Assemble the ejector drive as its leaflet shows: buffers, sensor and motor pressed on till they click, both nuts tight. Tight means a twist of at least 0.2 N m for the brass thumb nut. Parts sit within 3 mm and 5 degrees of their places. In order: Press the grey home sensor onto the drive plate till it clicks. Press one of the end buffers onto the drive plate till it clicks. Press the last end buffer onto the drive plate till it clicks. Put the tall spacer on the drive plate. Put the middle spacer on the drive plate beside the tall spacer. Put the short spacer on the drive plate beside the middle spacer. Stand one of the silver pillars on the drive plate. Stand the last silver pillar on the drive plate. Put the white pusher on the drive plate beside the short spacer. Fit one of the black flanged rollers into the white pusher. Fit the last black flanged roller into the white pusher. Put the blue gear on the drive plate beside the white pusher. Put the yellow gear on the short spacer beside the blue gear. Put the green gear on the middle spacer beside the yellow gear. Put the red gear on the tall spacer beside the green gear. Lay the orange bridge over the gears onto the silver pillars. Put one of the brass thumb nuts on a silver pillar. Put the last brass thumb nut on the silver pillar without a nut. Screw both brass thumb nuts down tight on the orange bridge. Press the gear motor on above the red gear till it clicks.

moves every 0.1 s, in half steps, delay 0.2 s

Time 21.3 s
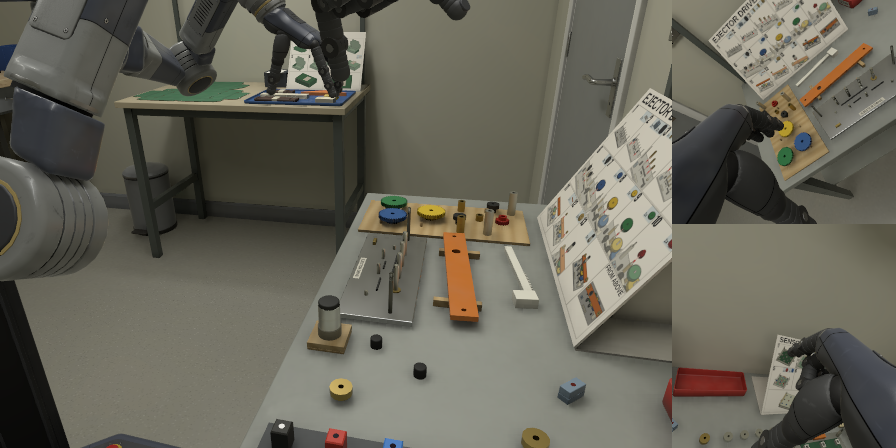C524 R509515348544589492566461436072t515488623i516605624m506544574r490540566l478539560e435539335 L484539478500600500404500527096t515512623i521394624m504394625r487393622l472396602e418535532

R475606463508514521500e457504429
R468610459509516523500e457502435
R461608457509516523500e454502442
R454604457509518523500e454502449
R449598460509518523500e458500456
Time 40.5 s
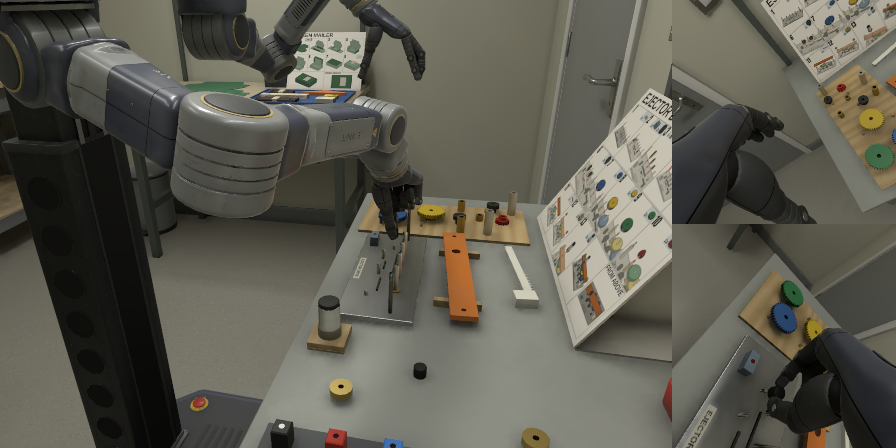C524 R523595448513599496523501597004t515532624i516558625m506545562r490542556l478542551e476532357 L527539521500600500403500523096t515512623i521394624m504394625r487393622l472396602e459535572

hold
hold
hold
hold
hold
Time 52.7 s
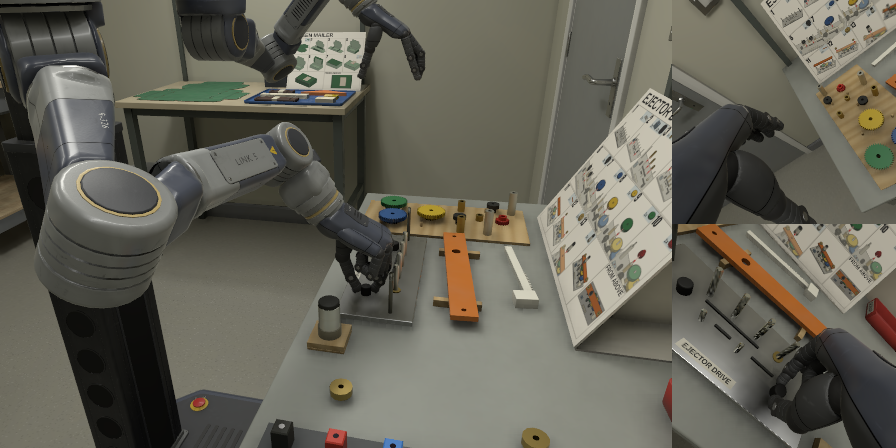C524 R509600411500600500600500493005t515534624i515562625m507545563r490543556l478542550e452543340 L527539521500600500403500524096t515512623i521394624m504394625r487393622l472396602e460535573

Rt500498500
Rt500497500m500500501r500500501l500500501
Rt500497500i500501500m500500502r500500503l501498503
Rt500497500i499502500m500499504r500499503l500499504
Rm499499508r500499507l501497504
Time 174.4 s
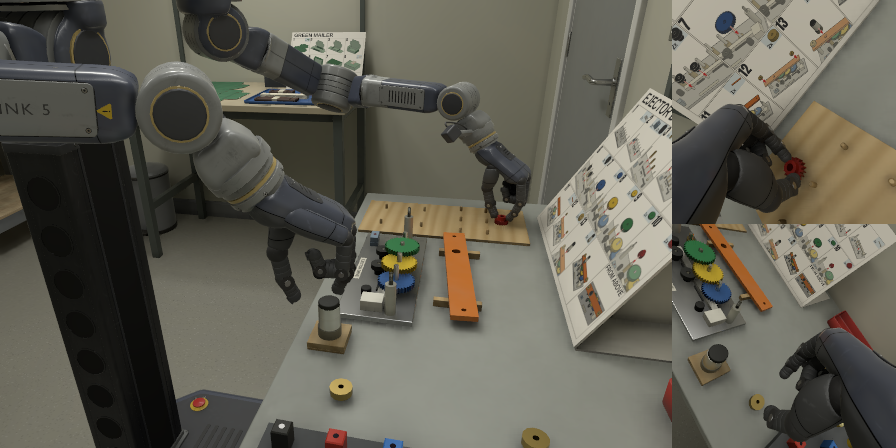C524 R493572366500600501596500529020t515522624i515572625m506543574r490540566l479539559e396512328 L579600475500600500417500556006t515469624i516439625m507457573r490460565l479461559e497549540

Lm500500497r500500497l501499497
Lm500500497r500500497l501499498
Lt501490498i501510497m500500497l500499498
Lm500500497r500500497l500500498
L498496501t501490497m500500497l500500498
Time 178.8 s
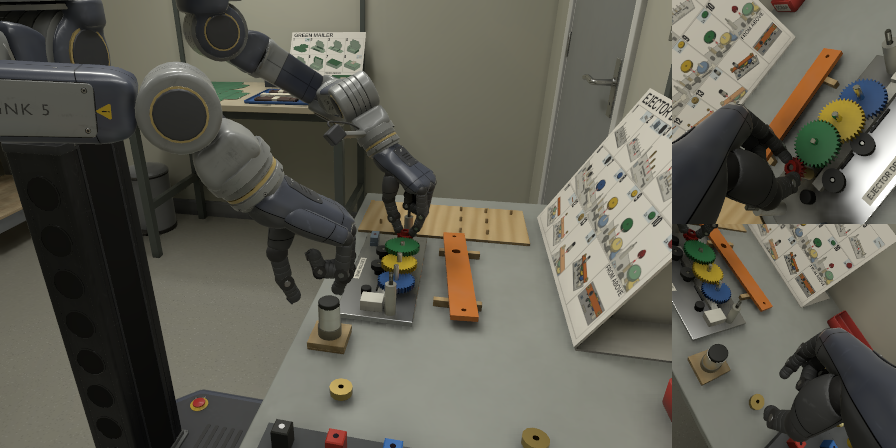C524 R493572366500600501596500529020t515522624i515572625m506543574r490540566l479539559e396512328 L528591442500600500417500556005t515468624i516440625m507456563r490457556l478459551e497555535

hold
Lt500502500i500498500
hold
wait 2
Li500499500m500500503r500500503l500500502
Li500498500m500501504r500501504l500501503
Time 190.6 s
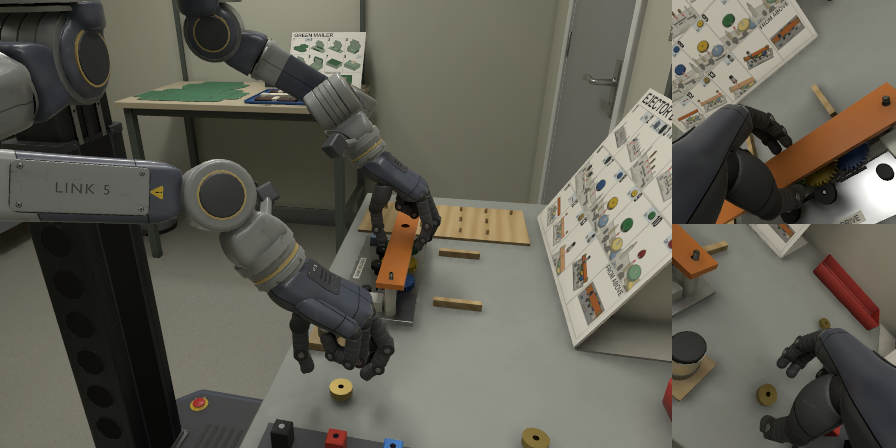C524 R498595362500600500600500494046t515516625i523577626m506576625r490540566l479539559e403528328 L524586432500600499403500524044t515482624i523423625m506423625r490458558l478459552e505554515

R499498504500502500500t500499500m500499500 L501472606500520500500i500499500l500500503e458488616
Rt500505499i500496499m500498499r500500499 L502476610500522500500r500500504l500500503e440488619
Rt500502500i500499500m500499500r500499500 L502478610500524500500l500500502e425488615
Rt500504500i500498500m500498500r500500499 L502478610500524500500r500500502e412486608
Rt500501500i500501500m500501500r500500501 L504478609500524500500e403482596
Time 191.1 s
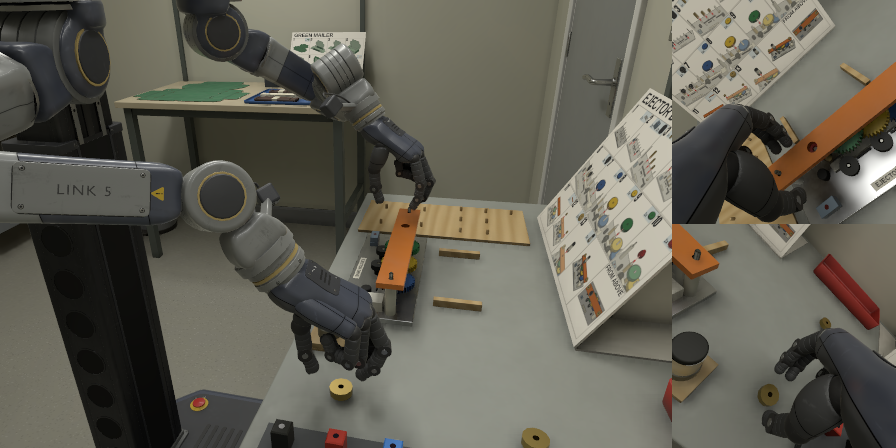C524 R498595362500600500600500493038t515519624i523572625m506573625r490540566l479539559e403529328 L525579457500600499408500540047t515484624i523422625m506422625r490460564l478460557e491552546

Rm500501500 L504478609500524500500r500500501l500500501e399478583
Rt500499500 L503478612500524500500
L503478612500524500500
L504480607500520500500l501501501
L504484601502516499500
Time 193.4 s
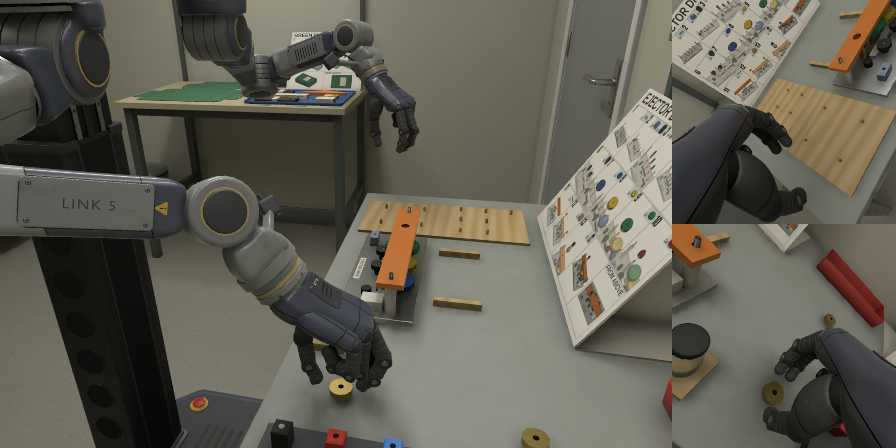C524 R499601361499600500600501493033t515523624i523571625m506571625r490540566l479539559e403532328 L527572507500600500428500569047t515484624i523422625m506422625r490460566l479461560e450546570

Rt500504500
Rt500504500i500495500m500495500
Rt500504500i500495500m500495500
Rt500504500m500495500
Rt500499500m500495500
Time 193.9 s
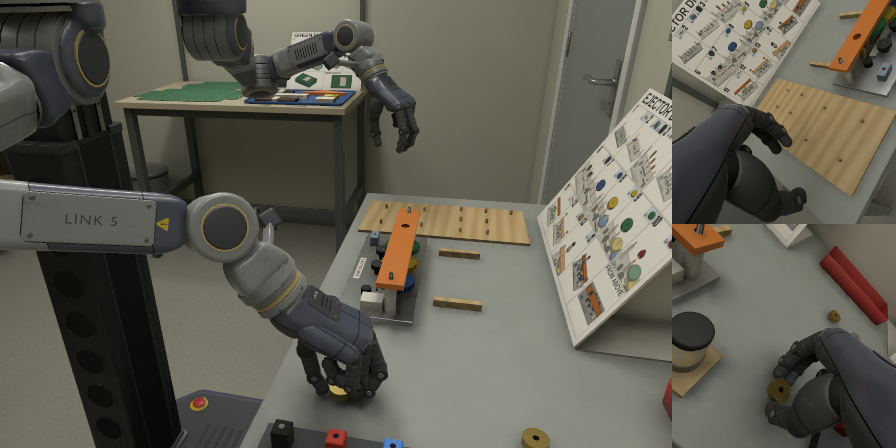C524 R499602361500600500600500493022t515528625i523565625m506565625r490540566l479539559e403534329 L526572507500600500428500569047t515484624i523422625m506422625r490460566l479461560e450546570

Rt500504499m500499499
Rt500510497i500497499m500497498r500500498l500500498
Rt501511497m500498498r500500497
Rt500508498l501500497
Ri499496499m500496499r500500497
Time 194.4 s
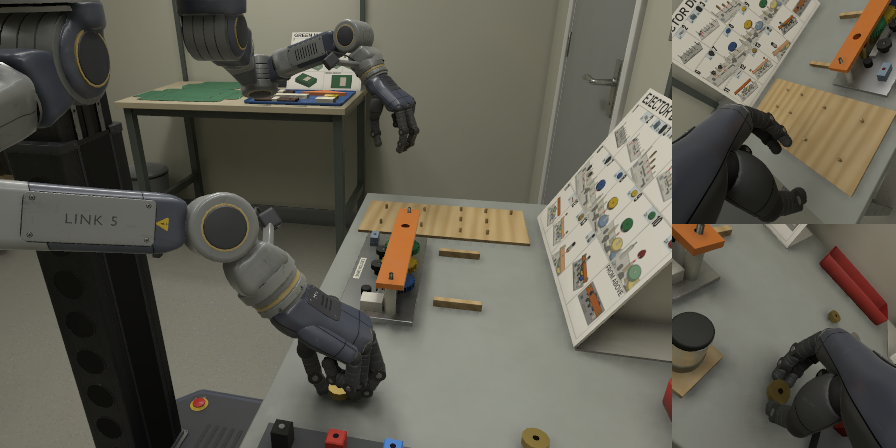C524 R499602361500600500600500493020t515529624i524564625m506564625r490540564l479539558e403534329 L526572507500600500428500569047t515484624i523422625m506422625r490460566l479461560e450546570

Rr500500497l501501497
Rt501508498i499495498m500495498
R500494500t501509498i499495499r500500497l500500498
R499474502l500500498e506472492
R501448510r500501497l500500498e509460489
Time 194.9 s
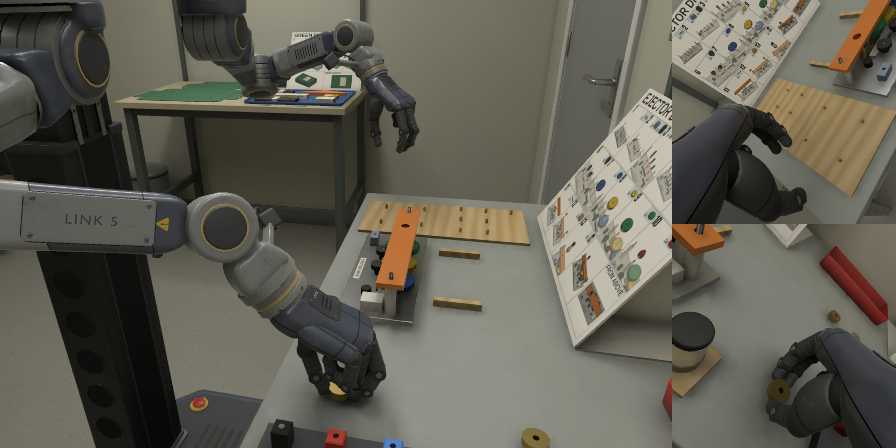C524 R499601362500600500600500493020t516529624i524564625m506564625r490540560l479540554e403534329 L526572507500600500428500569047t515484624i523422625m506422625r490460566l479461560e450546570

R509428531t500510498l500501498
R516422558
R525436580i499495498r500501499l500501499e578488490
R532456597t501511497i499494498m500495498l500501499e605498495
R534474605t501512496m500494498r500501499
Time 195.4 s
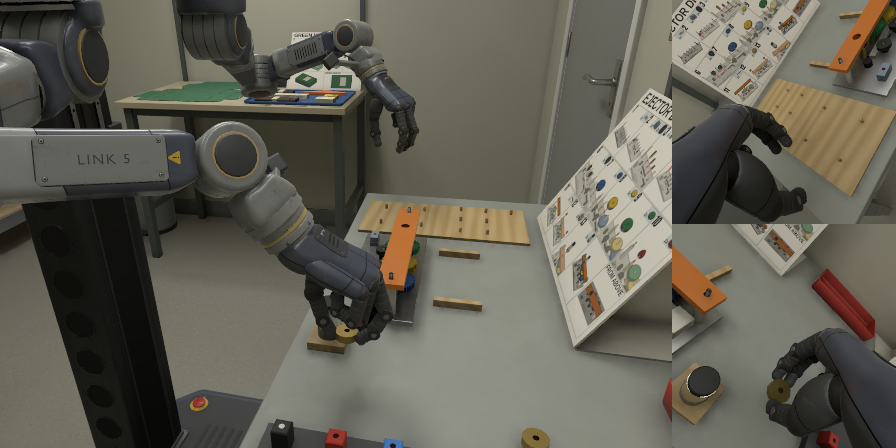C524 R502585373500600500600500493020t515529624i523564625m506564625r490541557l479541552e414527326 L526572507500600500428501569047t515484624i523422625m506422625r490460566l479461560e450546570

R535486607r499501499
R535492607e632518539
R533494607r499501499e629510551
R533494609e622512563
R533494609e613510574
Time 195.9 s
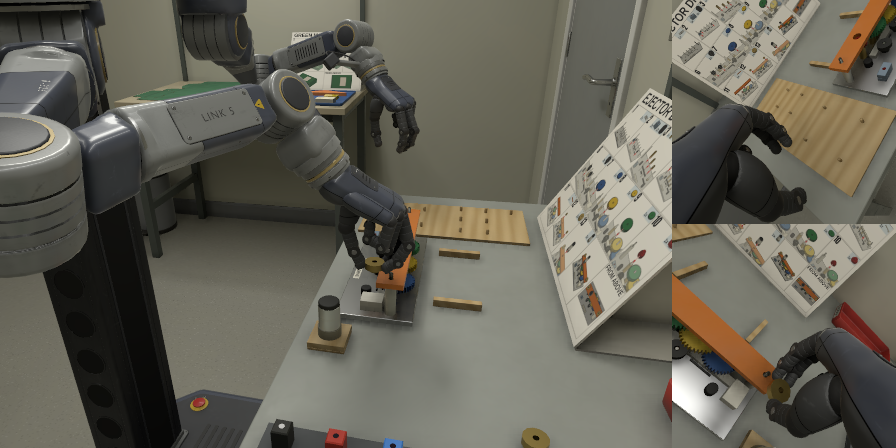C524 R514581406500600500600500493019t516530624i523564625m507564625r490542556l478541551e449531334 L527572507500600500428500569047t515484624i523422625m506422625r490460566l479461560e450546570

R533496609e602506581
R533494607e592500588
R533494607e581498593
R535494607e569498597
R532496605e557498598
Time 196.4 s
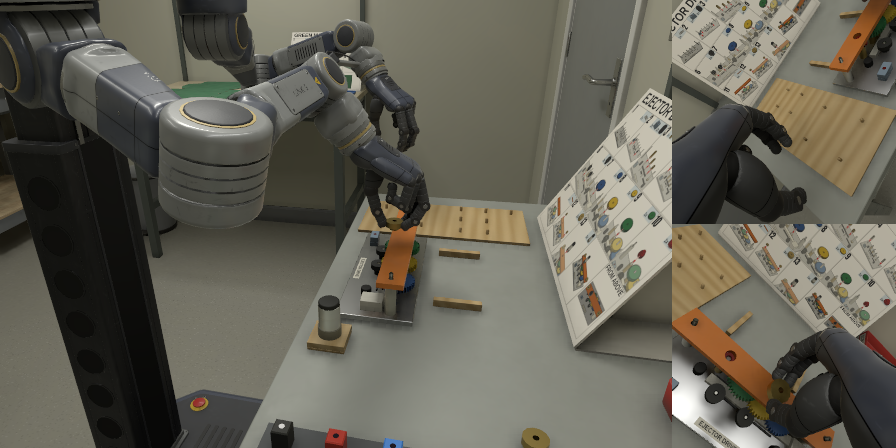C524 R523580433500600500600500493019t516530624i523564625m507564625r489543556l478541551e477532358 L527572507500600500428500569047t515484624i523422625m506422625r490460566l479461560e450546570

R529500600e546494595
R521506575
R513510544
R505508517
hold
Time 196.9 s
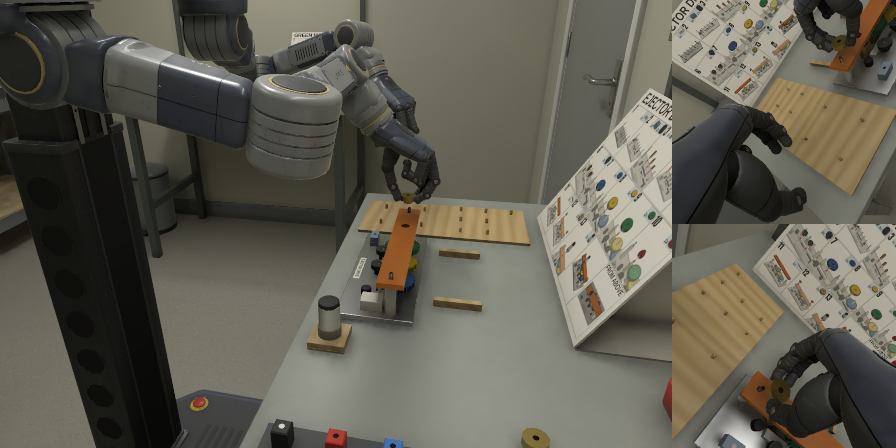C524 R530581456500600499600500493019t516530624i523564625m507564625r489543556l478541551e488531380 L527572508500600499428501569047t515484624i523422625m506422625r490460566l479461560e450546570

R498498499
R498498499
hold
hold
hold
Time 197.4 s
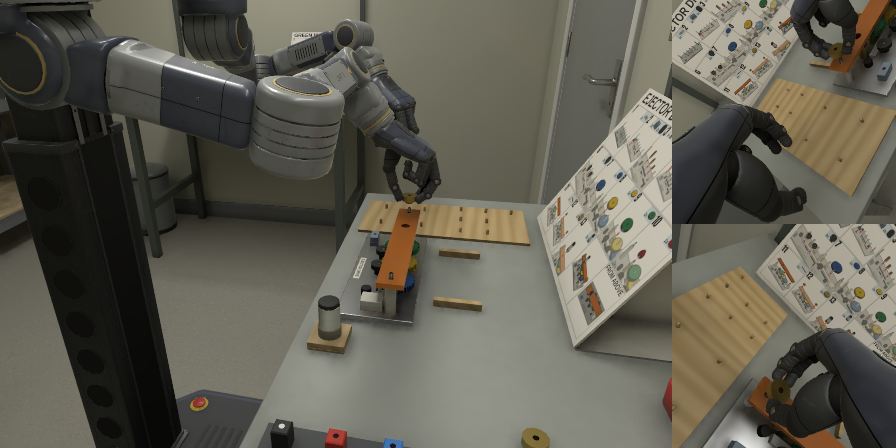C524 R530581457500600500600500493019t516530624i523564625m507564625r489543556l478541551e488532381 L527572508500600500428501569047t515484624i523422625m506422625r490460566l479461560e450546570

R499498496
hold
R497498497
hold
hold
R498502499
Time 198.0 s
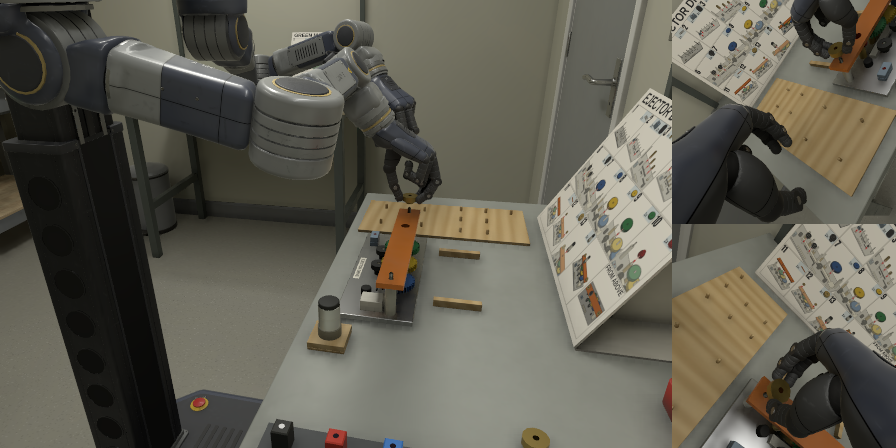C524 R530581456500600500600500493019t516530624i523564625m507564625r489543556l478541551e488532380 L527572507500600500428501569047t515484624i523422625m506422625r490460566l479461560e450546570

R498504501
R498506501
R496506501
R498506499
R498506499
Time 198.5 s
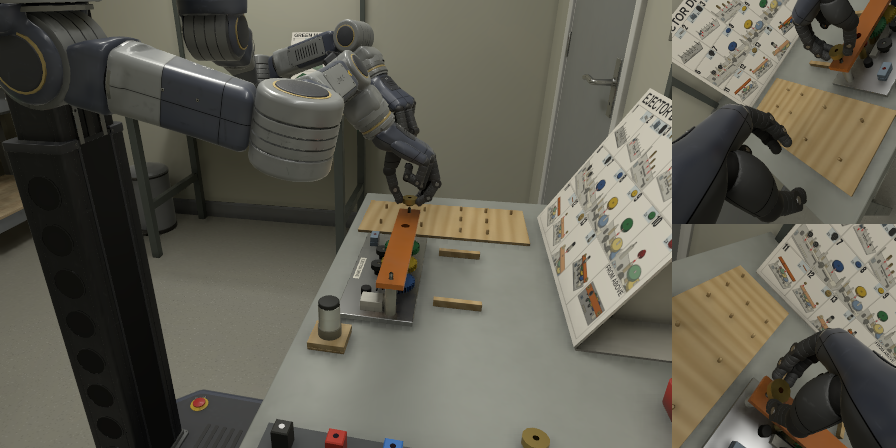C524 R530583457500600500600500493019t516530624i523564625m507564625r489543556l478541551e487533381 L527572507500600500428501569047t515484624i523422625m506422625r490460566l479461560e450546570

R497506497
R498506499
R498506499t500506499i500497499m500497499
R498504499t500499500i500499500m500499500
Rt500498500i500501500m500501500
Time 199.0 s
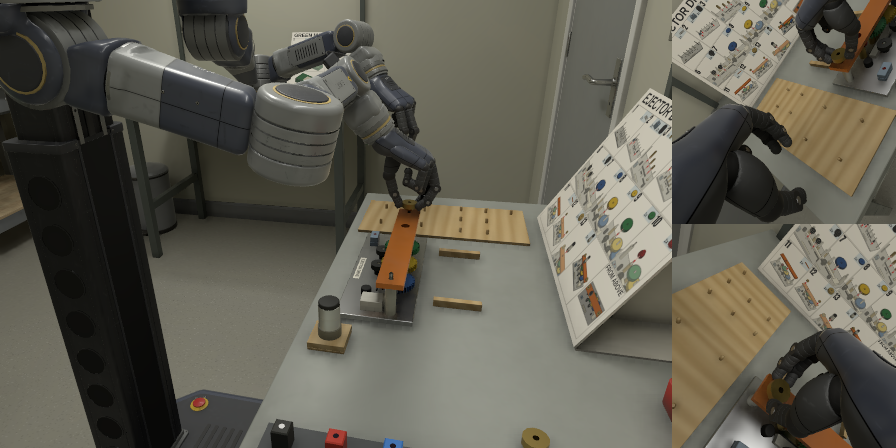C524 R530585457500600500600500493020t516530624i524564625m507564625r489543556l478541551e487534381 L527572507500600500428501569047t515484624i523422625m506422625r490460566l479461560e450546570

Rt500497500i500503500m500503500
Rt500497500i500504500m500504500
Rt500497500i500504500m500504500
Rm500503500r500500501l500500501
R499484496m500502500r500500503l500500503 L499500484500502500500t500495500i500505500m500505500
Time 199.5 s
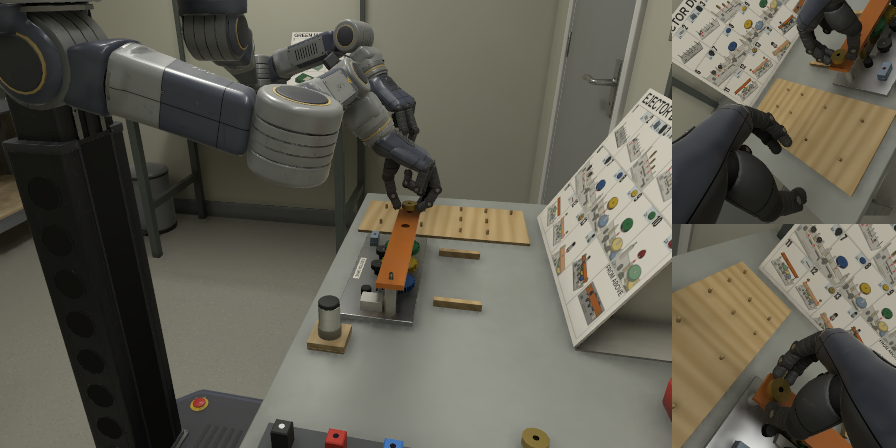C524 R530585456500600500600500493028t516525624i524568625m507568625r489543556l478541551e487534381 L527572507500600500428501569047t515484624i523422625m506422625r490460566l479461560e450546570

R499458490t500499500i500501500r500499504l500499503e502476487 L500500456500504500500
R504448463500498500500t500496500i500504500m500504500r500498507l501498505e496470464 L504502426500510500500
R508456427500494500500r500499504l501499503e480478431 L506504398502516499500i500501500m500501500
R513474399500490500500r500501504e460494405 L506506384502522499500t500491498i500504499m500503499r500500498l500500498
R515494385500488500500r500500502l500500502e446504399 L507504377500524500500t500498500i500501500m500501500r499500500l500499500
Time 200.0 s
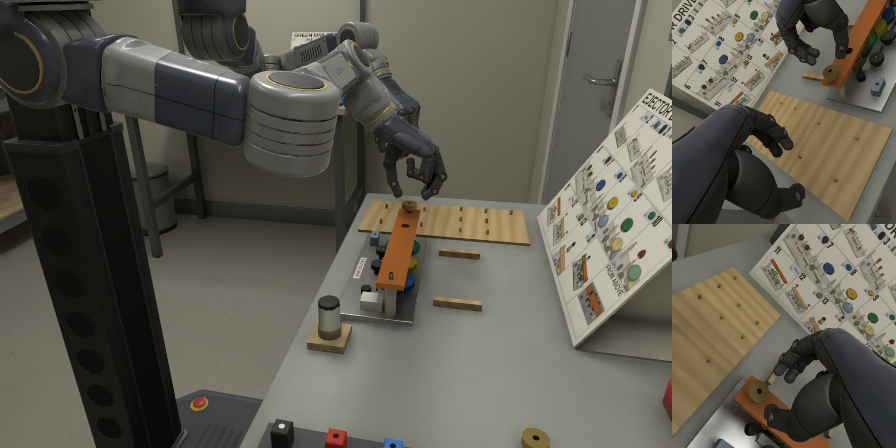C524 R532576445501600500600499497036t515521624i524573625m507573625r490541563l478540556e485529372 L528573489500600500435500576037t515479624i523427625m506427625r490460566l479461560e462545568

R517504383500486500500r500500502e437504402 L508506381500522500500t501492498i500504499m500505499r500500498l500500499
R515508384500484500500e431504412 L507508386500520500500t500504501i500499501m500500501r500500501l500500501
R515508384500482500500r500499501l501500501e425504419 L504510403499516498500
R514508382500482500500l501500501e424504430 L502514435499510498500
R516506381500482500500r500499501e427502442 L500514465
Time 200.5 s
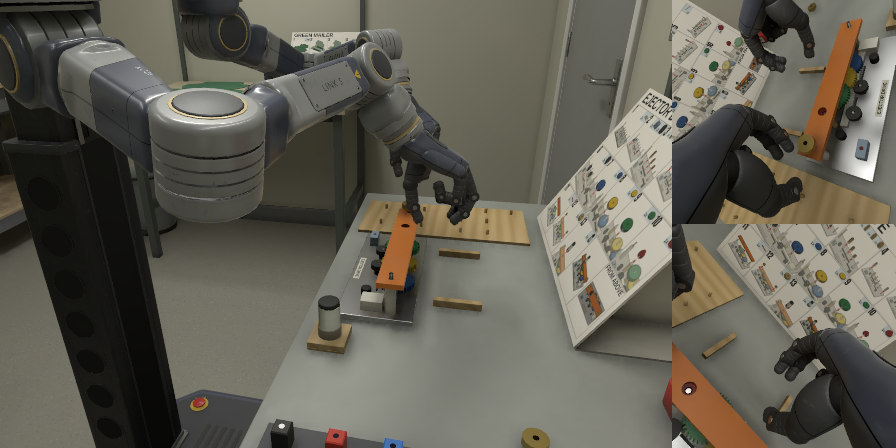C524 R537577413500600500599500512038t515521624i524573625m507573625r490541565l478540558e467530347 L530576460500600501450499587034t515477624i523428626m506429625r490460566l479461559e489543554

R517508383500480500500e433506455
R517506383500480500500l500499501e440506465 L498500499
R517508383500482500500e451506474
R517508383500482500500e464508483
R517508383500482500500e474510491
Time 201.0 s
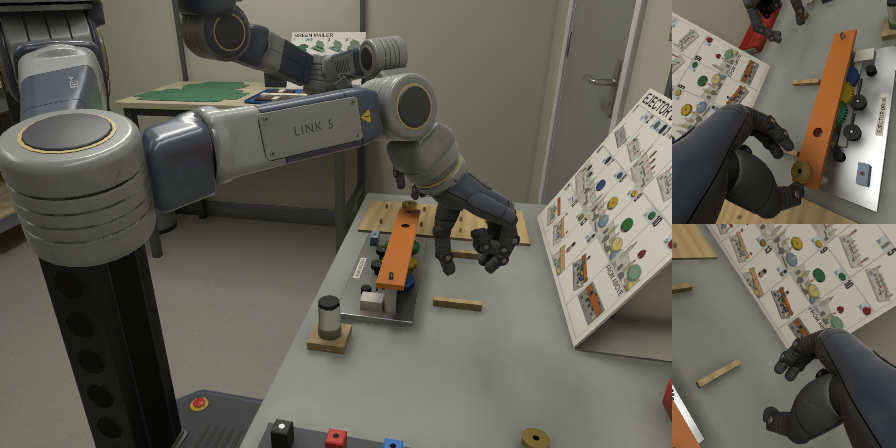C524 R542579383500600500596500527038t515521624i524573625m507573625r490540566l478539560e450531334 L530578457500600501451500587035t515478624i523428626m506429625r490460566l479461559e491544551

R517508383499482498500
R517510385499484498500
R515522394498488501500
R511544407498490501500
R509558435498492499500e517520516
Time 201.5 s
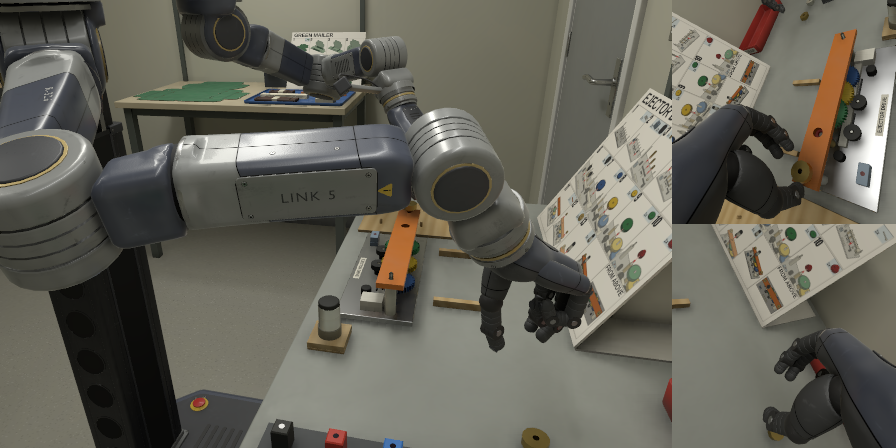C524 R547583351500600501591500541038t515521624i524573625m507573625r490540566l478539560e447535334 L530578456500600501451500587035t515478624i523428626m506429625r490460566l479461559e491544551

R503558468
R499542490
R498518499500500500500
hold
hold
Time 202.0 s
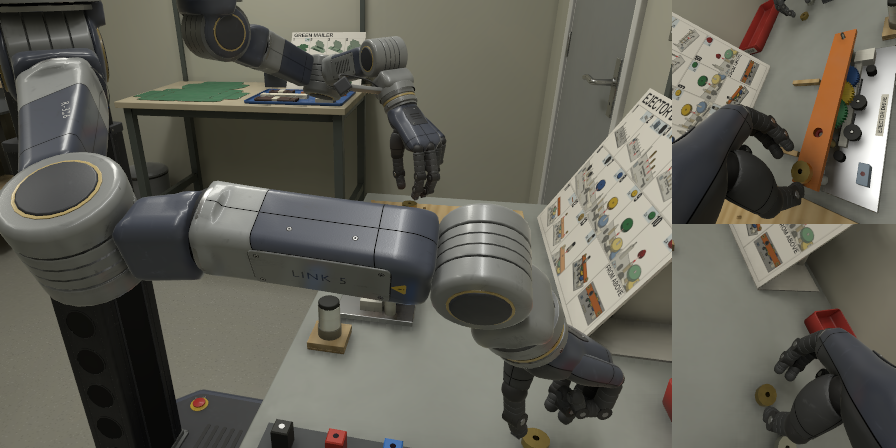C524 R548596342500600501590500545038t515521624i524573625m507573625r490540566l478539560e449540337 L530578457500600501451500587035t515478624i523428626m506429625r490460566l479461559e491544551

hold
hold
R499496502
R499496504
hold
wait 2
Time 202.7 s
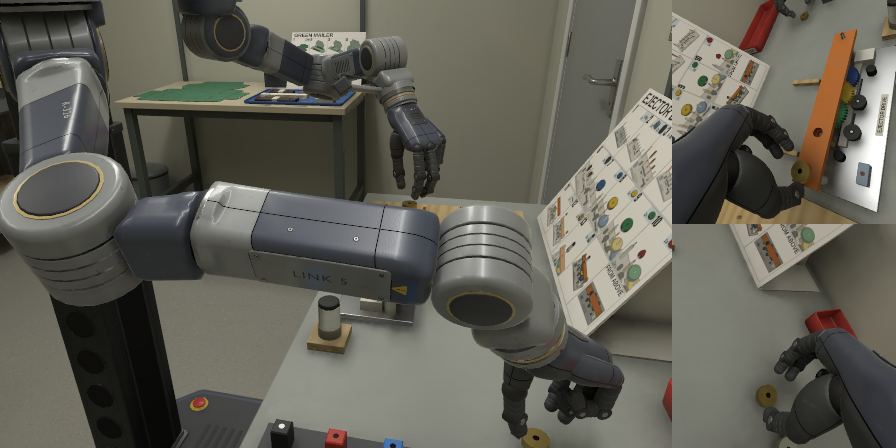C524 R548595342500600501590500545038t515521624i524573625m507573625r490540566l478539560e449540337 L530578457500600501451500587035t515478624i523428626m506429625r490460566l479461559e491544551

R496516501
R496530501498500501500t500503500i500496500m500497500
R496530501i500498500m500498500
R496524501t500502500i500497500m500497500
R498512501t500502500
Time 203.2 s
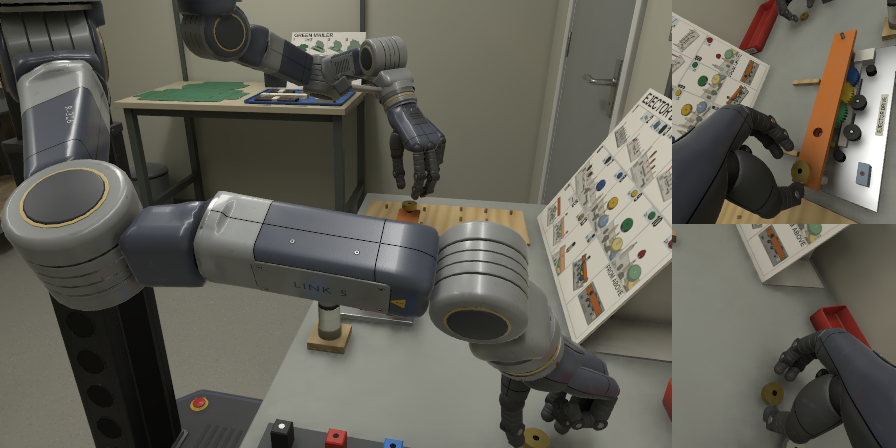C524 R548600342500600500590500545034t516523624i524571625m507571625r490540566l478539560e450542338 L530578457500600501451500587035t515478624i523428626m506429625r490460566l479461559e491544551

R498502501t500507499i499496499m500496499r500501498l501501498
Rt500501500i500499500m500499500r500501500l501500500
Rt500504499i500497499m500497499r500500499l500500499
Rt499501501i500497501m500496501r500500501l500500501
R498500501
Rt499501501i500497501m500496501r500500501
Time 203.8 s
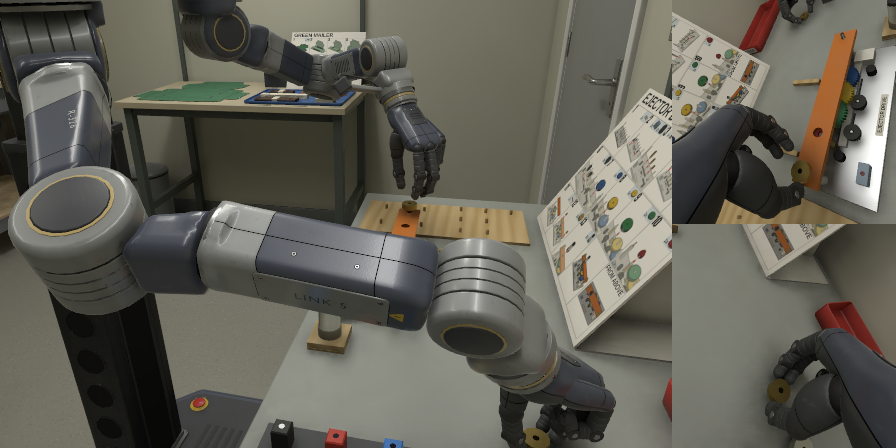C524 R548602342500600500590500545025t516528623i524567625m507567625r490540565l479539559e450543339 L530578457500600501451500587035t515478624i523428626m506429625r490460566l479461559e491544551

Rt500504500i500494500m500501500
Rt501500500i500493500
Rt500503499i500498499m500497499
Rt501507498i499497498m500494498r500500498l500500499
Rt501509498r500500497l501500497
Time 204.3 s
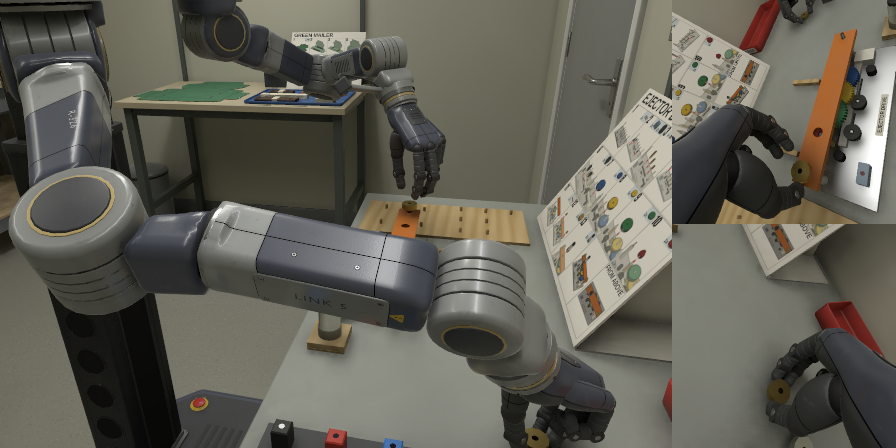C524 R548602342500600500590500545022t515527625i524563626m507566626r490540566l479539560e450543339 L530578457500600500451500587035t515478624i523428626m506429625r490460566l479461559e491544551

Rt501507498m500496499
R499498502t500508498i500497499r500500497
Rt500509498i500496499m499495499r500500497l501500498
Rl500500498
R498494501t501510498i499496499r500500497l500500498
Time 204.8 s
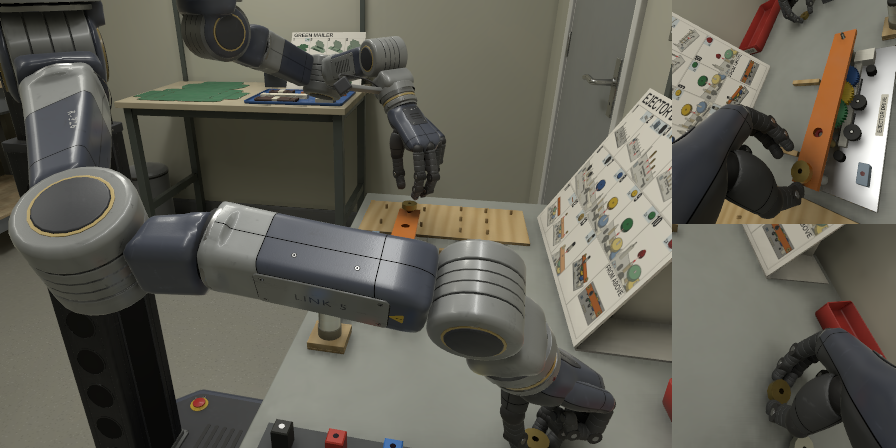C524 R548603342500600500590500545020t515529624i524563625m507564626r490540562l479539556e450543339 L530578457500600501451500587035t515478624i523428626m506429625r490460566l479461559e491544551

R498474501m500495498l500500498
R497450503m500494498r500501497l500501498e494472487
R493426510l500501498
R486414525500496500500i499495499r500501498l500501498
R471430550500488500500t500510497r500501498
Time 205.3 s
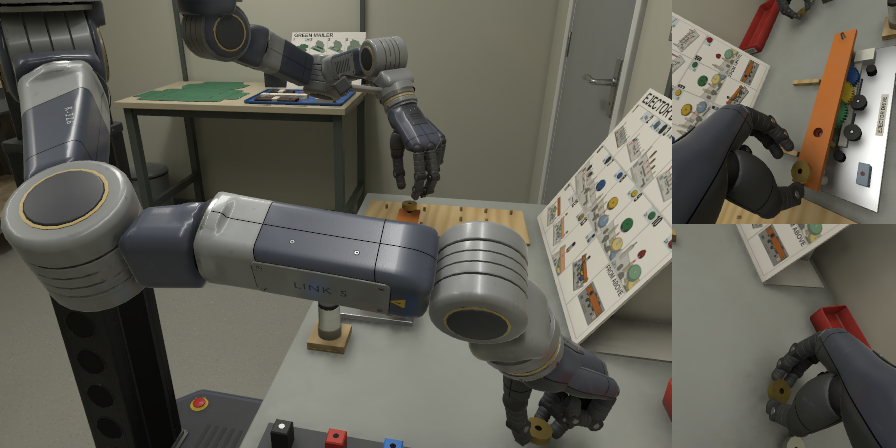C524 R547593343500600500590500545019t515529624i524563625m506564626r490541558l478540553e448539336 L531578456500600501451499587035t515478624i523428626m506429625r490460566l479461559e491544551

R457454577500480500500t500511497m500494497l500501499e473488485
R451476589500474500500r500501499l500501499e474496489
R448488594500470500500t500512497m500493497r499501499e482506495
R446494596501468502500i499495498e487512499
R446494596502468501500r500501499e494506500
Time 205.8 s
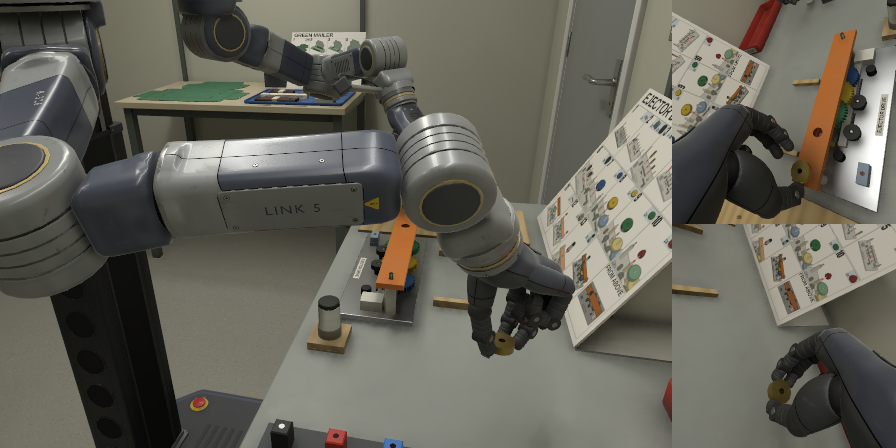C524 R538581360500600499581500559019t515529624i524563625m506564625r490542556l478541551e441536332 L530578457500600500451500587035t515478624i523428626m506429625r490460566l479461559e491544551

R446494596502470501500
R446494596500470500500
R448496594500474500500
R452498587501478502500e509504504
R464506564501486502500e509502504
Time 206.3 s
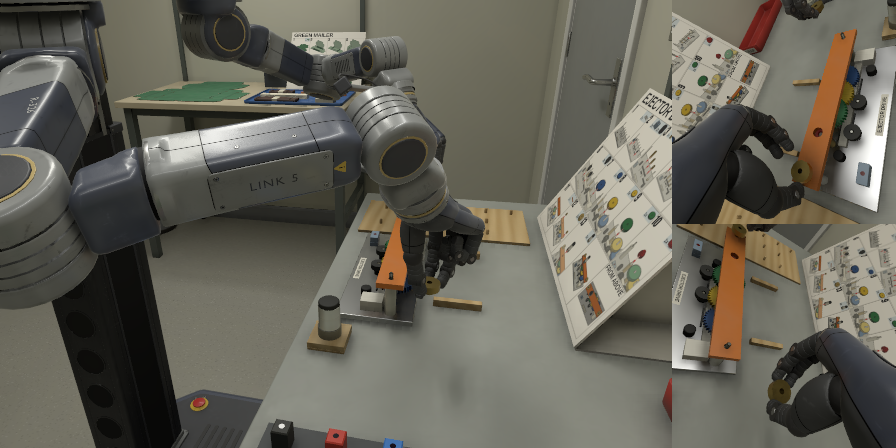C524 R522580389500600499559500581019t515529624i523563625m506564625r490543556l478542551e440538333 L530578457500600501451500587035t515478624i523428626m506429625r490460566l479461559e491544551

R478512540502494499500e505506505
R489508520502496499500e501510504
R495502505e501506502
hold
R498498499
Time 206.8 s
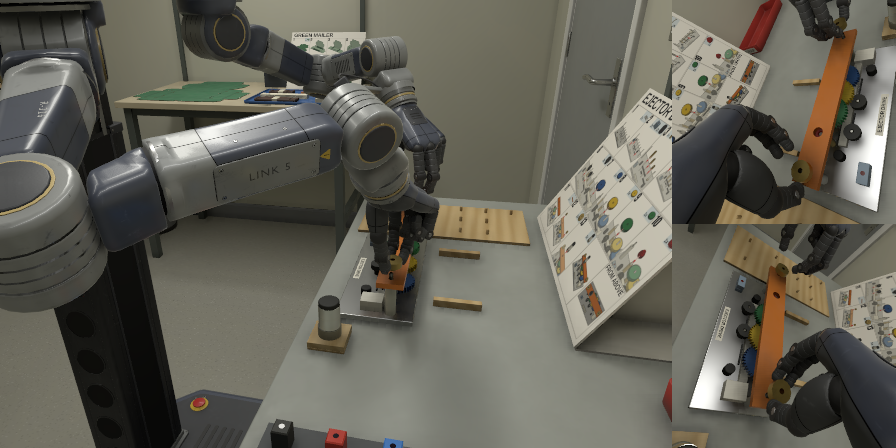C524 R517582400500600500552500585019t515529624i523563625m506564625r490543556l478542551e441539333 L530578457500600500451500587035t515478624i523428626m506429625r490460566l479461559e491544551

hold
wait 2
R498502499
R498504499
R498504501
R498506501
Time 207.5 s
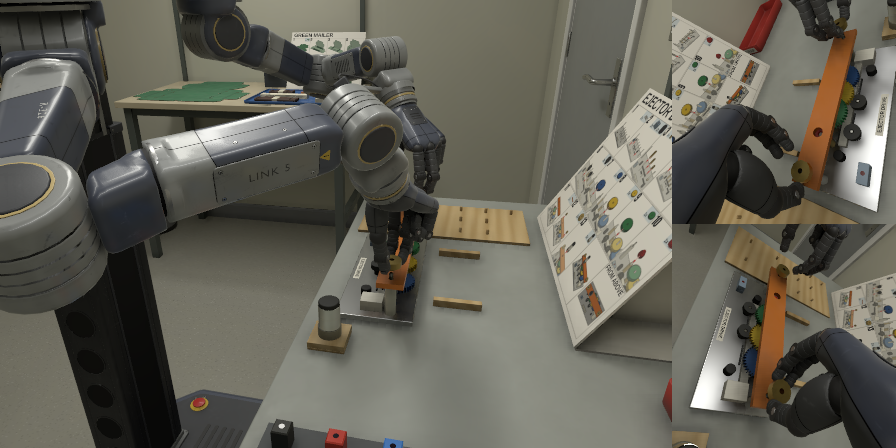C524 R517582399500600500552500585019t515529624i523563625m506564625r490543556l478542551e441539333 L530578457500600500451500587035t515478624i523428626m506429625r490460566l479461559e491544551

R498506501
R498506501
R498506501
R498506501
hold
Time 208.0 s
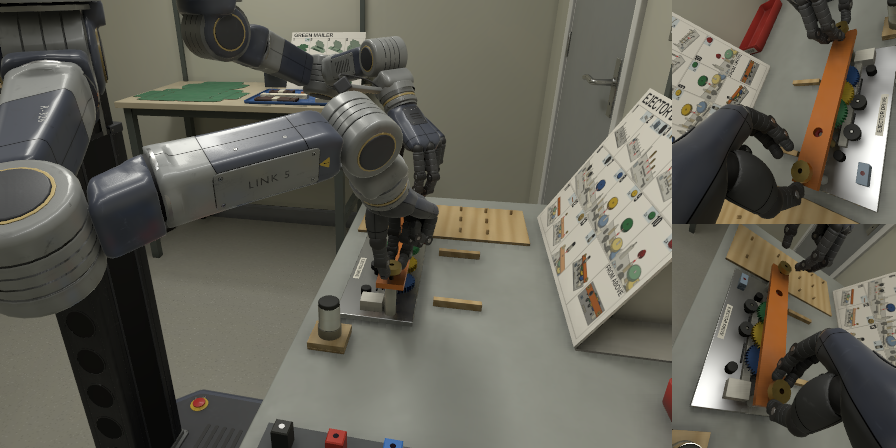C524 R517584399500600500552500585019t515529624i523563625m506564625r490543556l478542551e441541334 L530578457500600500451500587035t515478624i523428626m506429625r490460566l479461559e491544551

R496500501
hold
R498500501
Rt499512496
hold
R498498501 L498508501
L498524501498502501500
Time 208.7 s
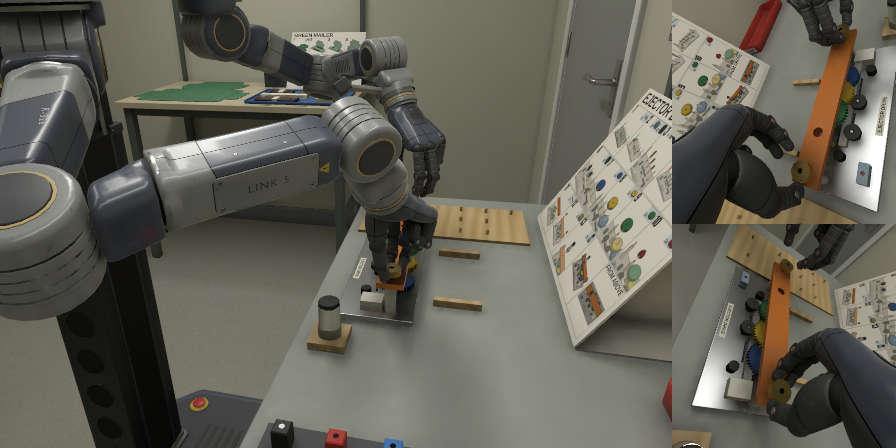C524 R516585399500600500552500585019t514529624i523563625m506564625r490543556l478542551e441541334 L530578457500600500451500587035t515478624i523428626m506429625r490460566l479461559e491544551

R500498500 L499532502t500492500i500506500m500505500
L498530501t500490500
L496520501t500495500i500506500m500505500
L498508501t500496500i500506500m500505500
Lt500499499i500502499m500501499
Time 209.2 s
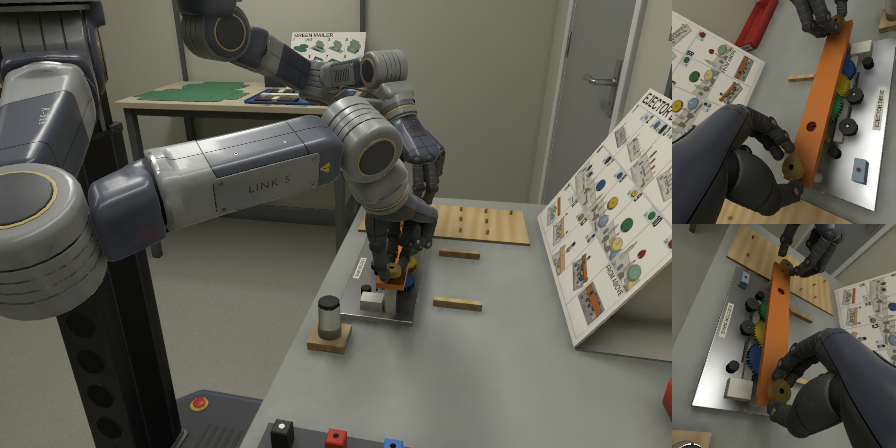C524 R517585399500600500552500585019t514529624i523563625m506564625r490543556l478542551e441541334 L530585457500600500451500587023t515471624i523433626m506433625r490460566l479461559e489549551

Lt501493499i500504499m500502499r500500499l500500499
R498498501500514500500 L498500501500512500500t501488497i499505498m500504498r500500497l501500497
R498498501500534500500 L498500501499534498500t501487496i499506498
R498498501500554500500 L498498501499554498500i499507498m500506498r500500497
R498498501498572501500e485510498 L500498500500570500500r500500497l501500498
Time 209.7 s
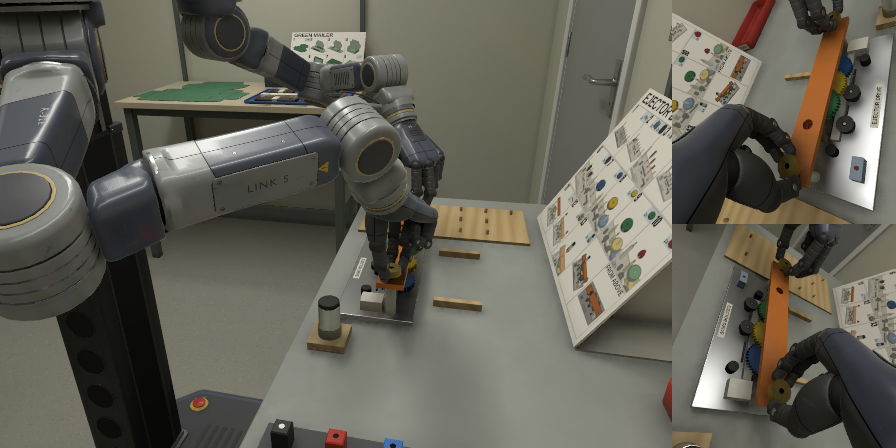C524 R516585399500600500559500581019t514529624i523563625m506564625r490543556l478542551e439541333 L530585457500600500458500591020t515470624i524435625m506435625r490460564l479461558e489548551

R498500501498582501500 L500498500500582500500t500489497i499508498l501500498
R498500501500586500500 L500498500499588498500r500500497l500500498
R498498501500590500500t502512497i499496499m500492496 L500498500499590498500r500500497l500500498e552478448
R498498501500596500500 L500498500499594498500
R498498501499602498500 L500498500499600498500r500499497l500499498e559466423
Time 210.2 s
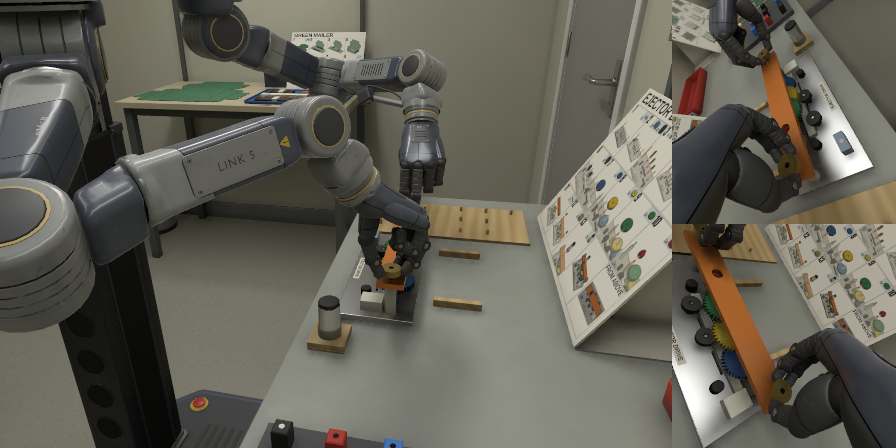C524 R517585400499600500598501522019t513530623i524563625m506565625r490543556l478542551e440547336 L531585457500600500529500596019t516469624i524435625m506436625r490460560l479461554e499544541

R498498501498606499500 L498498499499604498500
R498498501498606501500t502510498m500492497e587526579 L498500499499604498500t499490497i499507498m500504498e548462407
R496498501498588501500t501505499i500498500m500496499 L498498499500588500500t500495499i500503499m500502499r500500501
R497498503498564501500t499500500i500501500m500501500e563476538 L498498499502566499500t500501500i500499500m500499500r500501501l500501501e524468439
R496498501500524500500t500499500i500502500m500502500e549422488 L498498501501526498500t500502500i500498500m500498500e514470477
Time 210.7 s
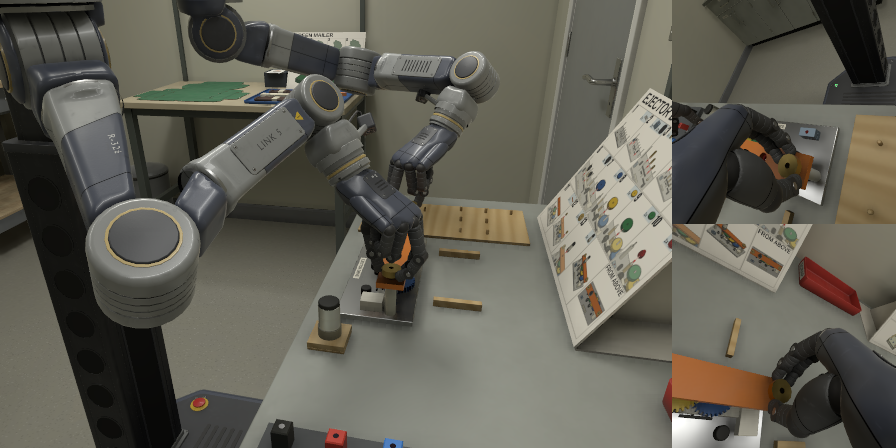C524 R517585400500600500574500432019t514530624i523563625m507565625r490543556l478542551e460556354 L531585457500600499595501532019t516470624i524435625m506436625r490459557l479460552e512535520

R496498499500478500500t500497500i500503500m500502500e510420454 L498498501501476498500t499503500i500497500m500497500
R496498499501436502500t500496500i500504500m500503500 L497498503502434499500t499503500i500496500m500496500e482512555
R496498501499406502500t500494500i500506500m500505500r500499502l500499501e428476431 L497500503500406500500t499505500i499495500m500495500r500500502l501500502
R498498501501394502500t501495500r500498506l501498505 L499500502500394500500t499505500i499497500r500500503l501501502
R498498499500392500500r500499505l500499504e409466435 L497500503501392502500r500501504l500500505
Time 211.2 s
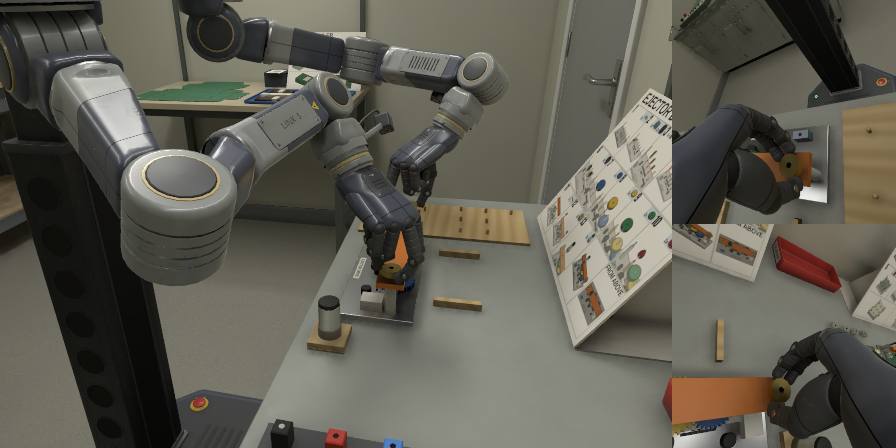C524 R517585400500600500582500443027t513526624i524568625m507569625r490543556l478542551e458541343 L531585457500600500590500544027t516473624i524431625m506432625r491460558l478461553e510534528

R498498499502396499500r500498504l500499503 L496498501498398501500r500500502
R498498499502408499500r500499505l500500502 L498498501498412501500r500500502
R501498498502420499500r500499505 L498498501500422500500r500500502l500500502
R501498498502424499500r500501503 L498500501500424500500
R502496499503426497500r500500502l500500502 L496500501498426501500r500500502e466512528
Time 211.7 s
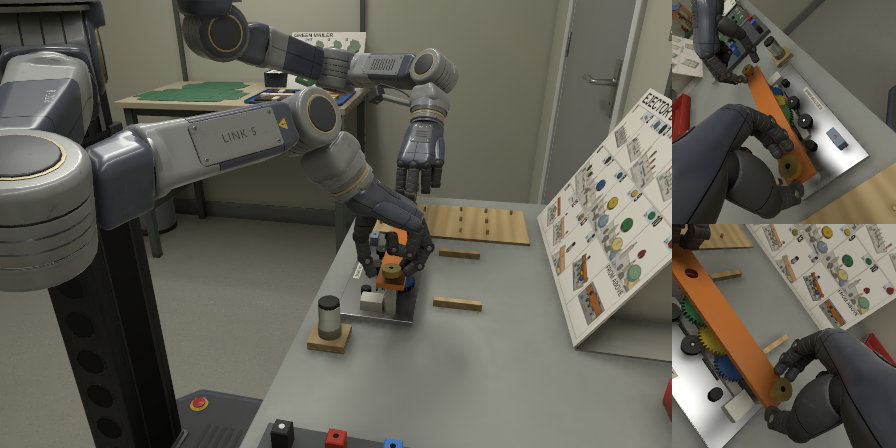C524 R516585399499600499594502533035t514522624i524572625m507572625r490540563l478540556e440530331 L531585457500600500517500599034t515478624i523428625m506429625r491461563l478461558e496541548

R502496499503428497500 L496500501500428500500e467544507
R502498499502426499500 L496500499500426500500e467572487
R502498501500418500500l501499502e537558529 L498500499501418502500r499499501e477564477
R500498500500410500500 L498500501501412502500
R498500501501402502500 L498500501502404501500
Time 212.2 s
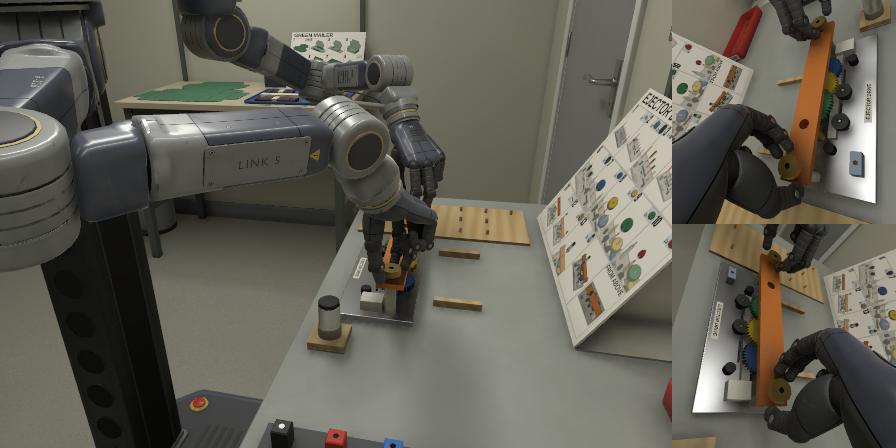C524 R517585399500600499542501591035t514522624i524572625m507572625r490540566l478539558e444534333 L530585457500600499441500581034t515478624i523428625m506429625r490461565l478461559e487553549

R498500501500394500500 L498500501502396501500
R499500502500390500500t501507500i500495500m500493500e595478556 L500500500502388499500t500493500i500505500m500507500
R501500502500386500500t501510500m500490500 L498500499504384501500t500490500m500509500
R500498500498398501500i500495500m500495500 L496500499504398501500t500496500i500505500m500504500e543510394
R498498501498428501500t500498500i500495500m500495500 L496500499502430501500t500502500i500505500m500504500e539486433
